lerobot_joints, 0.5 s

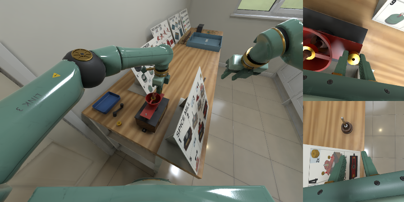R joints 88 66 -72 112 -146 106 23, 520 -362 1125, 46 -12 -88, -24 -97 1, 36. L joints 99 -9 -110 47 135 -92 149, 550 -48 1004, 1 0 -100, 92 -38 1, 25. Torso joints 375. Base. Head 0 49. Camera 131 -1 1408, 65 0 -76, 0 -100 0
{"right_j1.pos": 88.4, "right_j2.pos": 66.2, "right_j3.pos": -71.6, "right_j4.pos": 111.7, "right_j5.pos": -145.9, "right_j6.pos": 105.7, "right_j7.pos": 23.5, "right_grip.pos": 33, "left_j1.pos": 99.3, "left_j2.pos": -9.3, "left_j3.pos": -110.4, "left_j4.pos": 47.0, "left_j5.pos": 134.5, "left_j6.pos": -91.9, "left_j7.pos": 148.5, "left_grip.pos": 23, "t1.pos": 375.2, "forward.pos": 0.0, "left.pos": 0.0, "turn_left.pos": 0.0, "pan.pos": -0.3, "tilt.pos": 49.4}

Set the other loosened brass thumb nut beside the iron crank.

{"right_j1.pos": 88.6, "right_j2.pos": 66.2, "right_j3.pos": -71.6, "right_j4.pos": 111.7, "right_j5.pos": -145.8, "right_j6.pos": 105.8, "right_j7.pos": 23.4, "right_grip.pos": 33, "left_j1.pos": 97.7, "left_j2.pos": 3.2, "left_j3.pos": -105.9, "left_j4.pos": 57.5, "left_j5.pos": 128.3, "left_j6.pos": -92.9, "left_j7.pos": 110.3, "left_grip.pos": 0, "t1.pos": 374.1, "forward.pos": 0.2, "left.pos": 0.0, "turn_left.pos": 0.0, "pan.pos": -0.1, "tilt.pos": 49.3}
